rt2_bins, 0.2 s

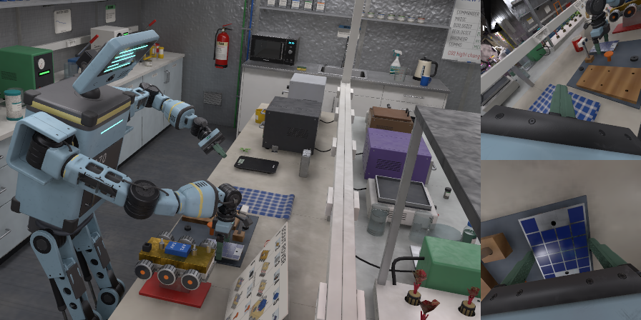R 566 -52 28, -2 -2 -100, -1 -100 2, 105. L 447 386 211, 73 -61 -31, -63 -43 -64, 0. Base. Camera 846 -1487 953, -16 92 -37, 98 20 9

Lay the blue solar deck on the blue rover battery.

0 128 128 128 128 128 128 51 128 128 128 128 128 128 255 128 128 128
